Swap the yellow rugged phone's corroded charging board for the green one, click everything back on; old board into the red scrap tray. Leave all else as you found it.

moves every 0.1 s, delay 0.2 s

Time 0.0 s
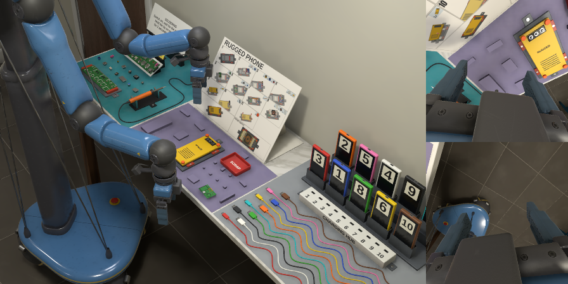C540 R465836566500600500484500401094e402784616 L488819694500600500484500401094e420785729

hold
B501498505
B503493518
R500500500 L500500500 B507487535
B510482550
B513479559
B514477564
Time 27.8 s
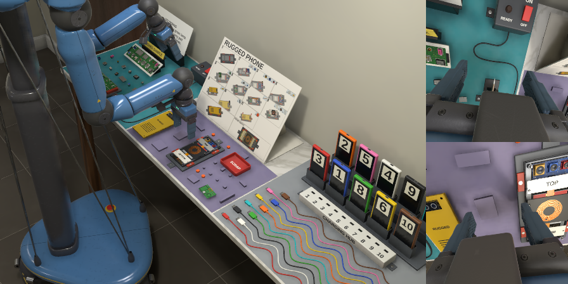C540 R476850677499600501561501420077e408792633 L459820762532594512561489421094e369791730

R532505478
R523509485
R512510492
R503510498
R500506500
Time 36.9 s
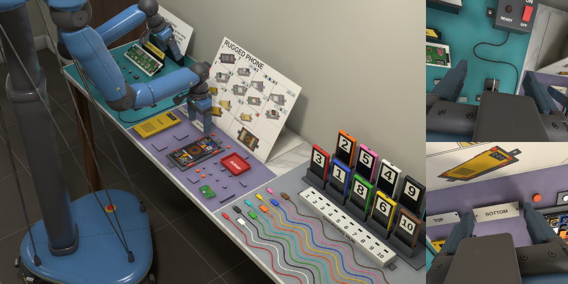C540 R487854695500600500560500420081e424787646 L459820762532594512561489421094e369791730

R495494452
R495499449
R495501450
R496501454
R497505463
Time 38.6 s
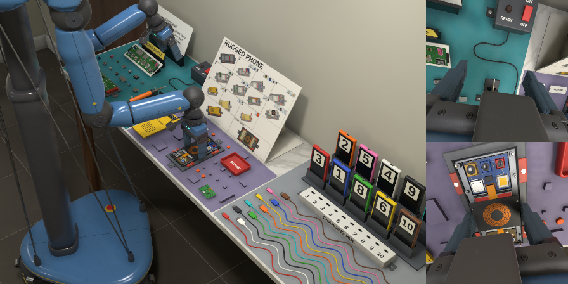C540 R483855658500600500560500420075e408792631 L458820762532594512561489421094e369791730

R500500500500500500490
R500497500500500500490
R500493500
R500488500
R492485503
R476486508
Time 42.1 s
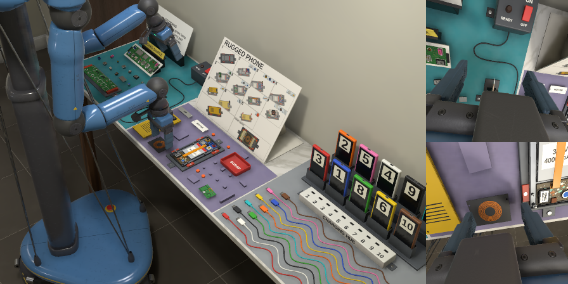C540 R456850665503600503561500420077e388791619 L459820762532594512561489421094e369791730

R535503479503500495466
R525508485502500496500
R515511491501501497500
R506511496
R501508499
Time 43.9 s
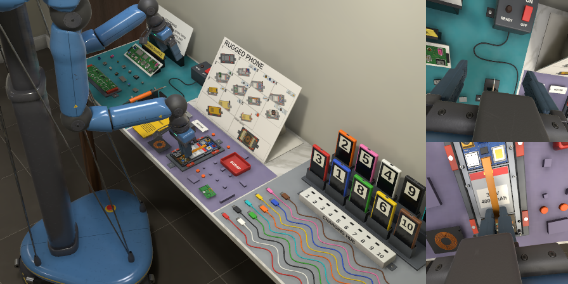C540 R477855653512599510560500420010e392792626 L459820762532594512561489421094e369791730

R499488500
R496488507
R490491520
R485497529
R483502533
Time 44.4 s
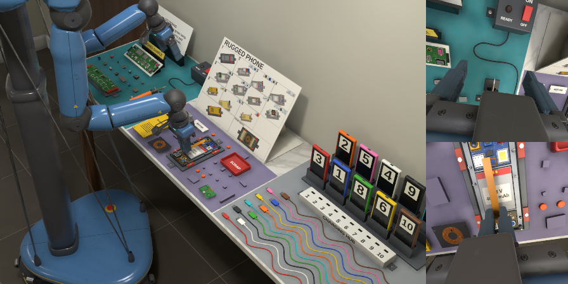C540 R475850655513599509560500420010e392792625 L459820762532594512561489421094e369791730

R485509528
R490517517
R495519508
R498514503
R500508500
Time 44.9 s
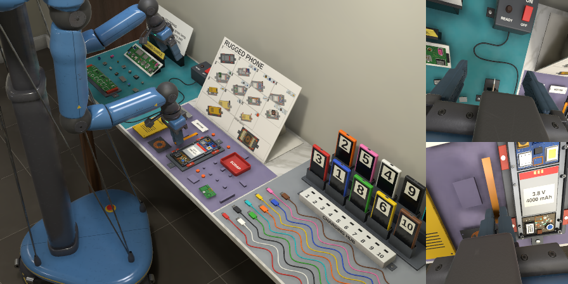C540 R468855669512599509560500420010e392791623 L459820763532594512561489421094e369791730

hold
R500501500
R500500500
hold
R500500500500500500510
R500500500500500500509
hold
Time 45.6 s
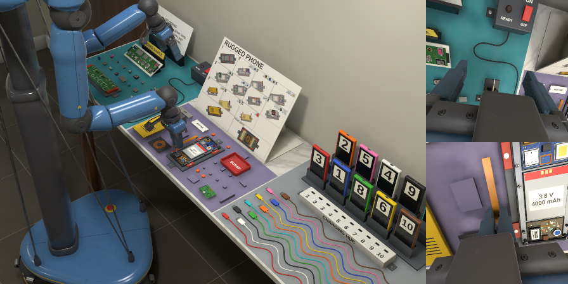C540 R468858669512599510560500420010e393791623 L459820762532594512561489421094e369791730

hold
R500494499
R501485498
R504481489499500501500
R509483474
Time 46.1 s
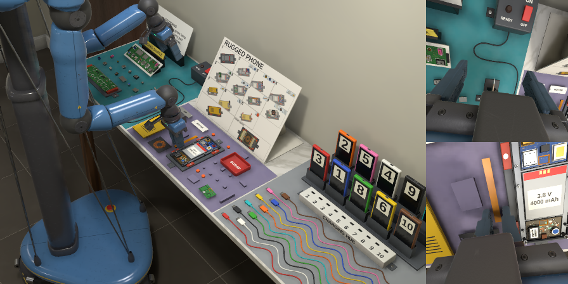C540 R468856669512599510560500420019e392791623 L459820762532594512561489421094e369791730

R512492469499500502500
R510504474
R507511484499500501500
R503511493
R500508499
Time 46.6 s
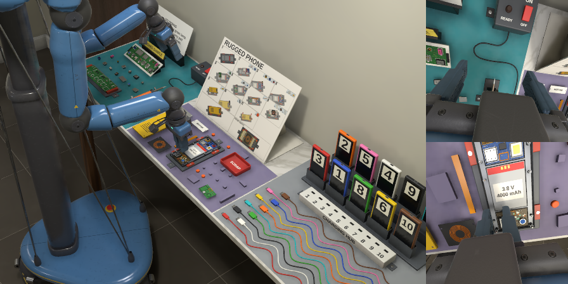C540 R473852656510599508560501420019e392791625 L459820762532594512561489421094e369791730

hold
hold
hold
R500501500500500500481
hold
hold
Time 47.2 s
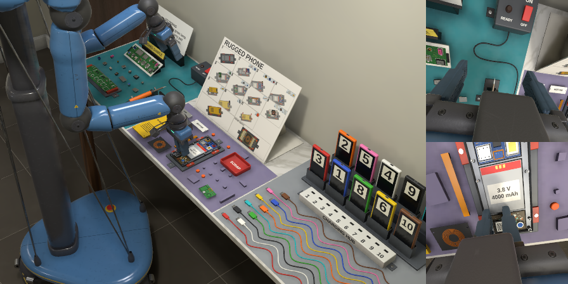C540 R473855656510599508560500420019e392792625 L459820762532594512561489421094e369791730

hold
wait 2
R500500500
R500498500
R500494500
R500489500
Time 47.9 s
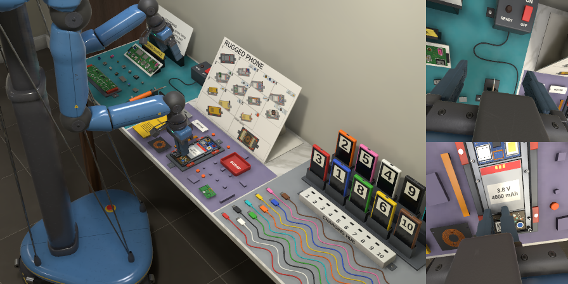C540 R473855656510599508560500420016e392792625 L459820762532594512561489421094e369791730

R501486498
R507490487
R514494474
R519497465
R521499462
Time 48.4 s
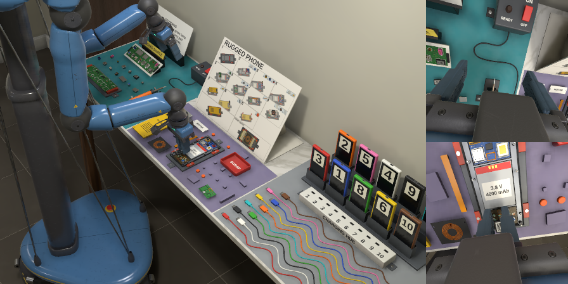C540 R475850652510599508561501420016e392792625 L458820763532594512561489421094e369791730

R520501462
R518503464
R514509473
R509514483
R504514492
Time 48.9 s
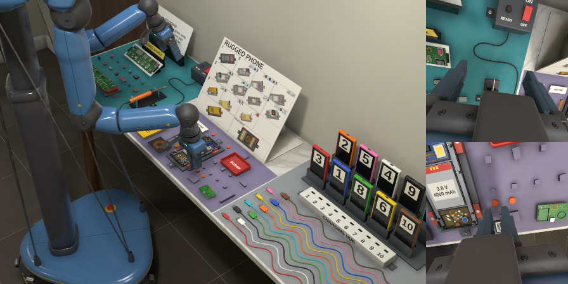C540 R486850631510599508560501420016e399792628 L459820762532594512561489421094e369791730

R501511498
R500506500
hold
hold
hold
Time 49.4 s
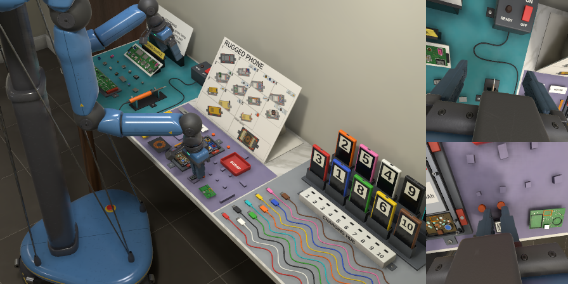C540 R488856628510599508560500420016e402792628 L459820762532594512561489421094e369791730

R500500500500500500510
R500500500500500500504
R500499500
R499493500501497500500
R499487501503493499500
R497486504504489498500
R494488508505486497500
R492492511507484497500
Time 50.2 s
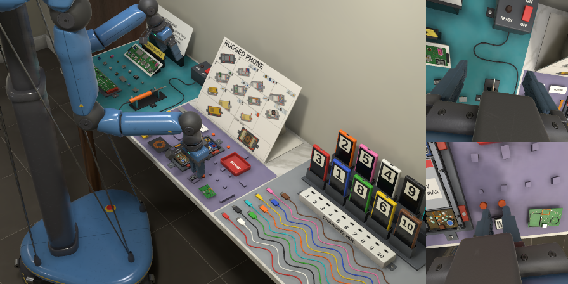C540 R487853629510599510564501424020e402792628 L459820762532594512561489421094e369791730

R491495511507484497500
R490497512506484497500
R491499513506484498500
R491499513507484498500
R491499512507484497500
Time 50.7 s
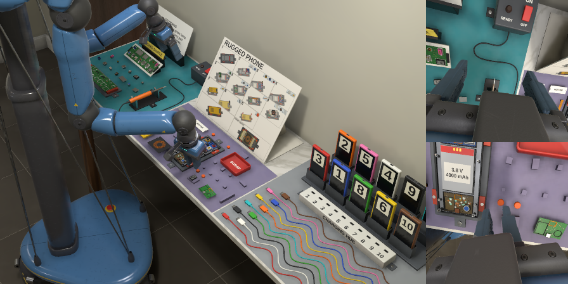C540 R483849634511596524584504446020e397792629 L459820762532594512561489421094e369791730

R490499512506484497500
R490499512506484497500
R490499512507484497500
R491500512507484498500
R491501512506484498500
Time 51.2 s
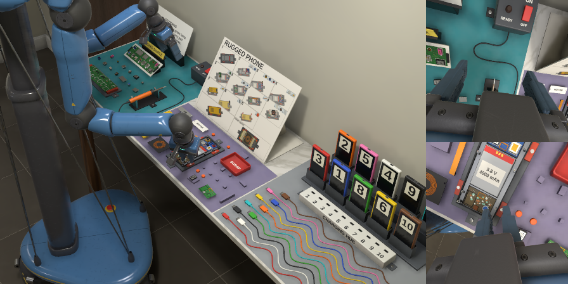C540 R478849641506592538597504475020e395792629 L459820762532594512561489421094e369791730

R492503511506484497500
R494507508505488498500
R497509504503493499500
R498505502
R499502500
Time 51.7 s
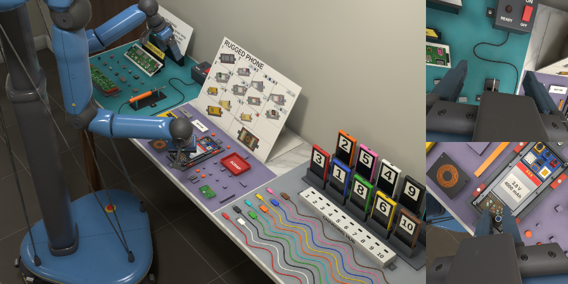C540 R473850647497587549600501504020e396792629 L459820762532594512561489421094e369791730

R500500500500500500500
hold
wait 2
R500502499500500500494
R500504499
R500504500
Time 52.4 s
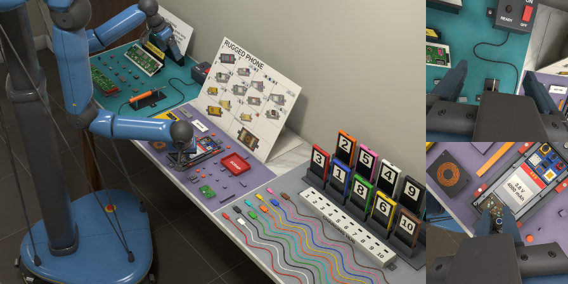C540 R473852648496586550600500507020e396792629 L459820762532594512561489421094e369791730

R500504500
hold
hold
R500501500499500500486
hold
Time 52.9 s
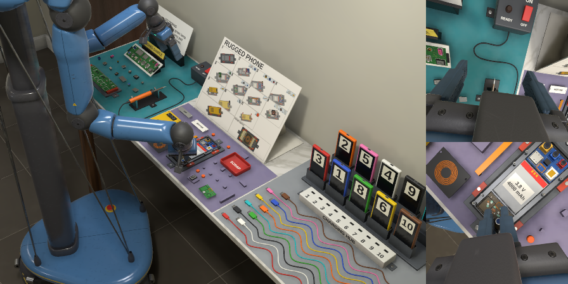C540 R473853648496586550600500507014e397792629 L458820762532594512561489421094e369791730

R500501500500500500500
hold
R500500500
R500497500
R500493500
R500487500
R509488497
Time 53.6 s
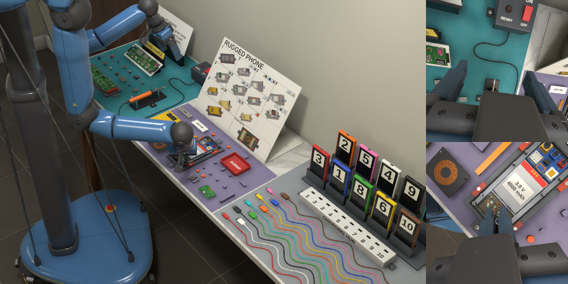C540 R473853648496587550600500507010e397792629 L459820762532594512561489421094e369791730

R527491493
R542495490
R549499488
R545506489
R533515492
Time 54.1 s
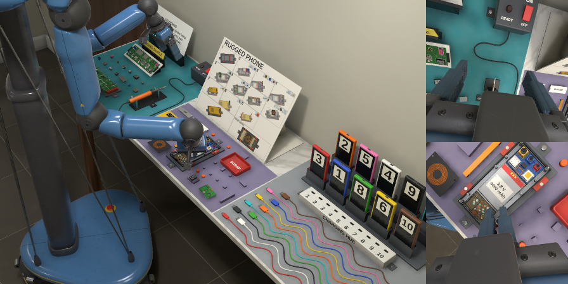C540 R483848645496586550600500507010e407792627 L458820763532594512561489421094e369791730

R519518495
R507516498
R501511499
R499505500
hold
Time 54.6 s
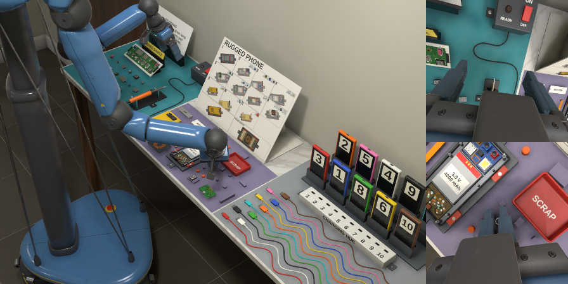C540 R499855641496586550600501507010e424789624 L459820762532594512561489421094e369791730

hold
R500500500500500500510
R500500500500500500504
R500496501499501500500
R499490501498504501500
R497485501496508502500
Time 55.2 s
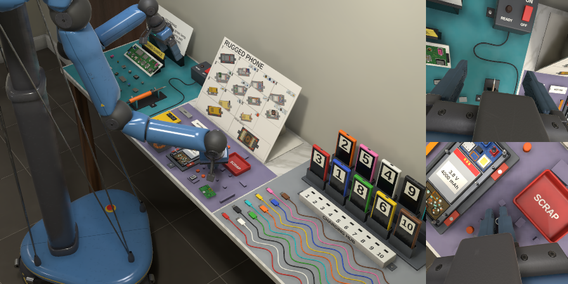C540 R499856641496587550600500507010e424789624 L459820762532594512561489421094e369791730

R493484501494512503500
R489488502493515503500
R486492504492515503500
R484496505492515503500
R483499505493515504500
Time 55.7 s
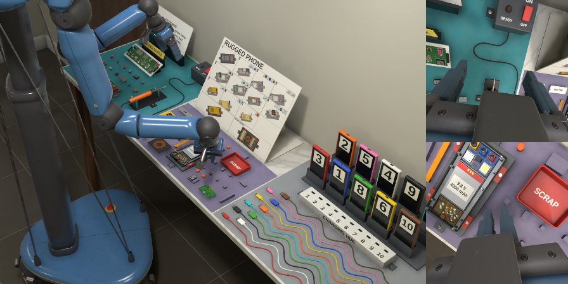C540 R496849642502591541599504486014e416791626 L459820762532594512561489421094e369791730

R482501504493515504500
R483501504492515503500
R483501505492515503500
R482501505493515504500
R482501505493515504500
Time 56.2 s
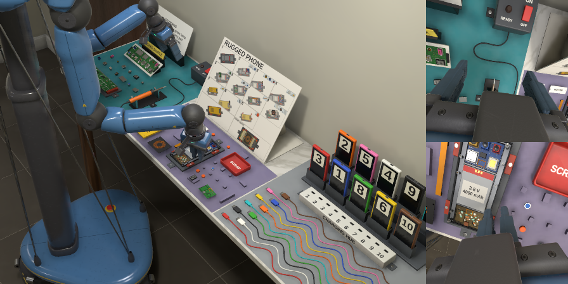C540 R486849644505597525590506457014e404792628 L459820762532594512561489421094e369791730

R482501505492515503500
R482501504492515504500
R483501504493515504500
R484504504493514503500
R486509504493513503500
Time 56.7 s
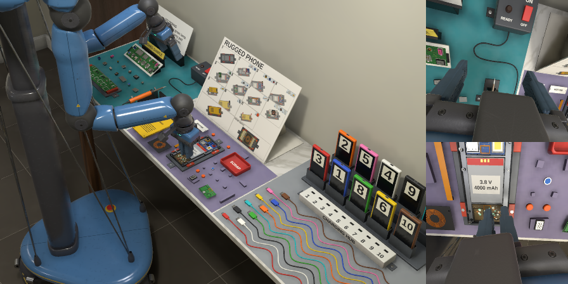C540 R476850647503600509573504432014e396792627 L459820762532594512561489421094e369791730

R491511503495510503500
R496511501
R499508500
hold
R500501500
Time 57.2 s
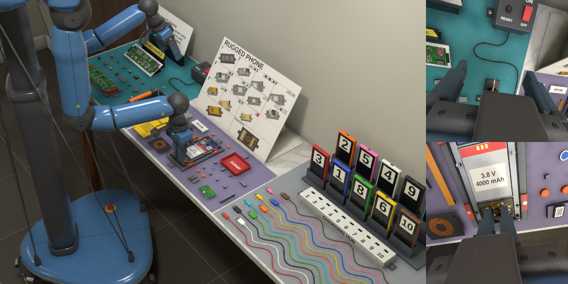C540 R471855649500600500560500420014e394792626 L459820762532594512561489421094e369791730

hold
hold
R500500500500500500486
hold
hold
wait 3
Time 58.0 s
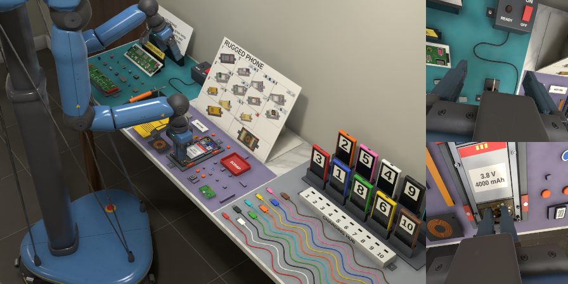C540 R471855649500600500560500420010e394792626 L459820762532594512561489421094e369791730

R500497500
R500493500
R500489500
R500486500
R505486499
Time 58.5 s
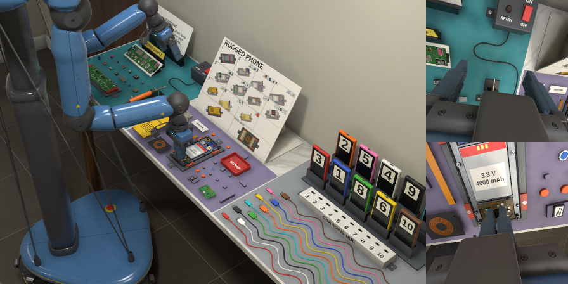C540 R471853649500600500560500420008e394792626 L459820762532594512561489421094e369791730

R515489498
R527493497
R538497495
R545499494
R547500494
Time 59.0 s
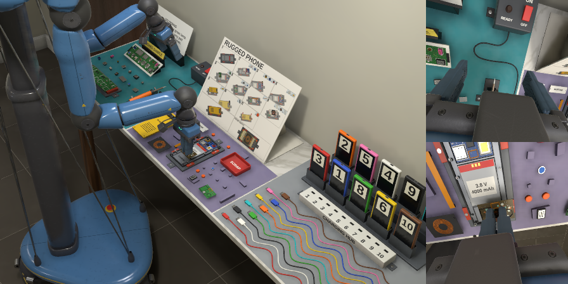C540 R479848647500600500560501420008e400792628 L458820762532594512561489421094e369791730

R547500494
R546499494
R545500494
R542501495500501499500
R534505496
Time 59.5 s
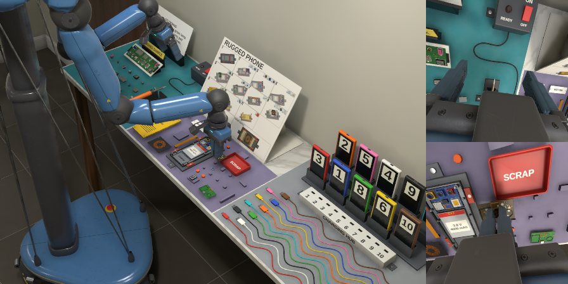C540 R506848644499600500560501420008e424789632 L459820762532594512561489421094e369791730

R522512497
R511512499
hold
hold
hold
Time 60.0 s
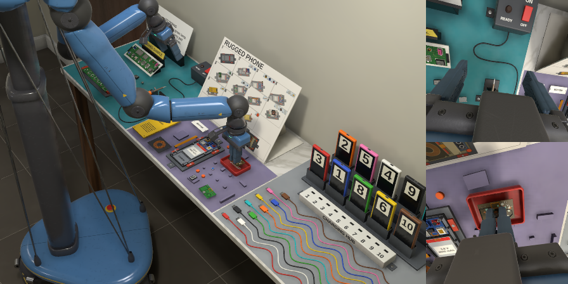C540 R519852642500600500560500420008e440783633 L459820762532594512561489421094e369791730

hold
hold
R499507498
R498513497
R499512498
R500508499
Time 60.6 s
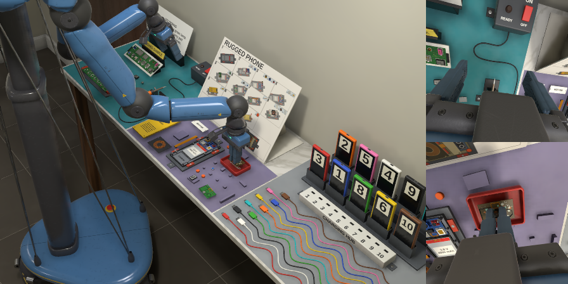C540 R519853642500600500560500420008e440783633 L459820762532594512561489421094e369791730

R500503500
hold
hold
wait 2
R499501500500500500510
R499501500500500500506
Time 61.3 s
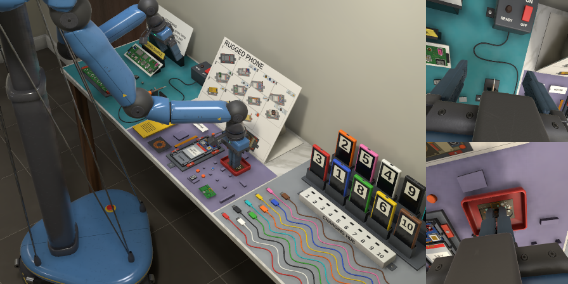C540 R518857641500600500560500420008e440783632 L459820762532594512561489421094e369791730

hold
hold
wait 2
R500496499
R499487498500501500500
R494483490
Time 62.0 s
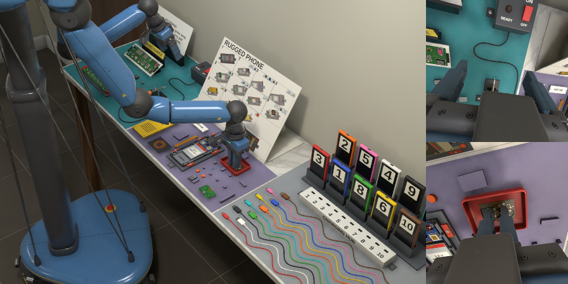C540 R518857641500600500560500420014e440783632 L459820762532594512561489421094e369791730

R484485477500502500500
R476490467
R472495463500502500500
R472499461500503501500
R472501461499503501500
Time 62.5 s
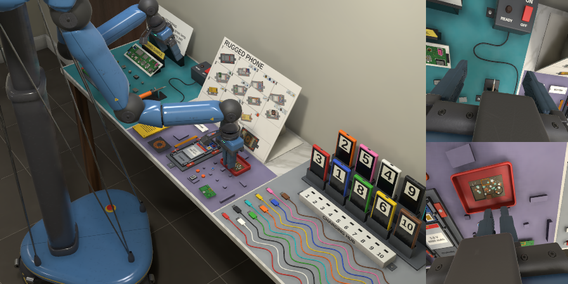C540 R512850632500600500558500418014e432787629 L459820763532594512561489421094e369791730

R474501464499502500500
R477502469500502500500
R483504476
R490508485
R496507493499501500500
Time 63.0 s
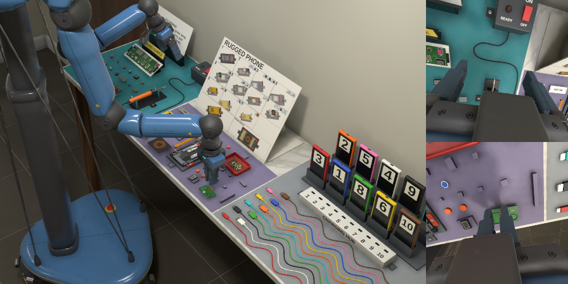C540 R497850612500600501554500416014e418790625 L459820762532594512561489421094e369791730

R498504498
hold
hold
hold
hold
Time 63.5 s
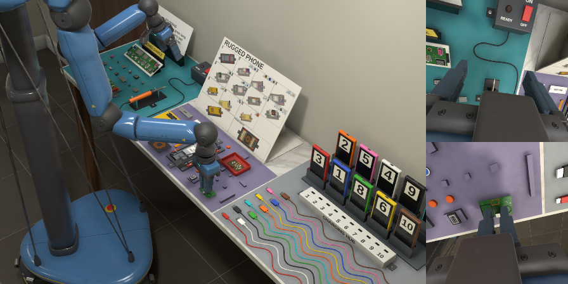C540 R494853608500600500553500415014e416791625 L459820762532594512561489421094e369791730

R500503500
R500507500
R500507500
R500505500
R500503500
hold
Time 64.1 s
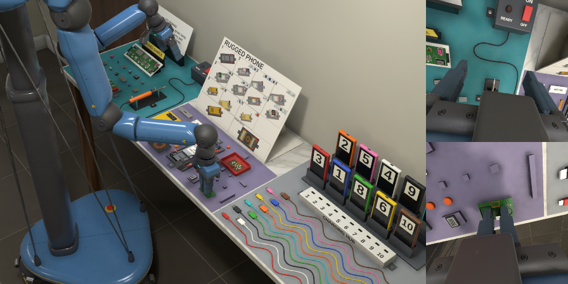C540 R494855608500600500553500415014e416791625 L459820762532594512561489421094e369791730

hold
R500500500500500500486
hold
hold
hold
R500498500
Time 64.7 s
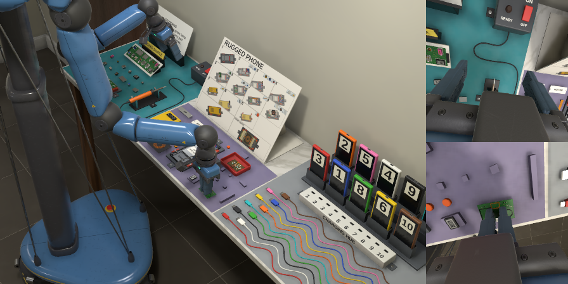C540 R494856608500600500553500415008e416791625 L459820762532594512561489421094e369791730

R500491501
R498484504500499500500
R490482516500498500500
R482485529500498500500
R478492537500498500500
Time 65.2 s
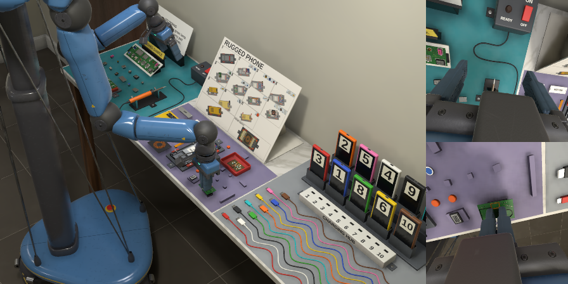C540 R493851610500600500554500416008e415791625 L459820762532594512561489421094e369791730

R477498539501498500500
R477500540501497500500
R477500540
R477500540500498501500
R477500538500497501500
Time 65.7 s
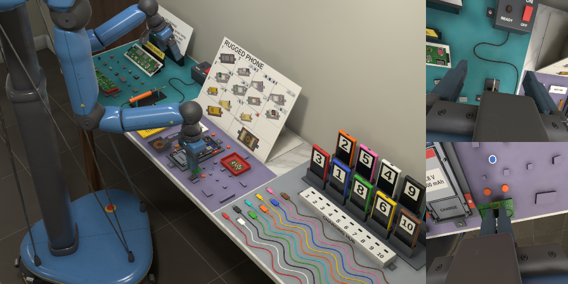C540 R481848631501600500557499418008e402792628 L459820763532594512561489421094e369791730

R480502532501498500500
R486505525501499500500
R492509514
R498511504
R500510500
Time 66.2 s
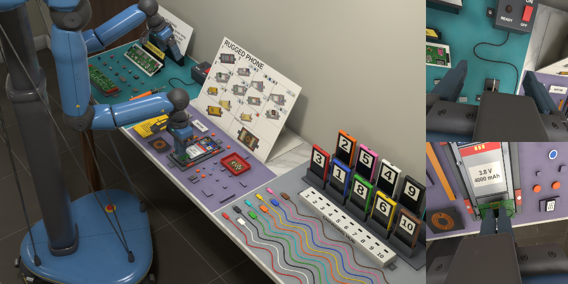C540 R471850648500600499560500420008e394792626 L458820763532594512561489421094e369791730

R501507500
hold
hold
hold
hold
R500501500
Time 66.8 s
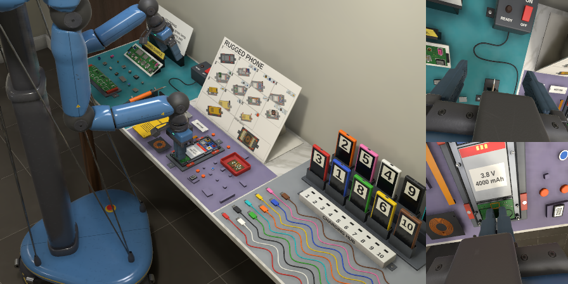C540 R471854649500600500560500420008e394792626 L459820762532594512561489421094e369791730

R500503500
R500504500
R500504500
hold
hold
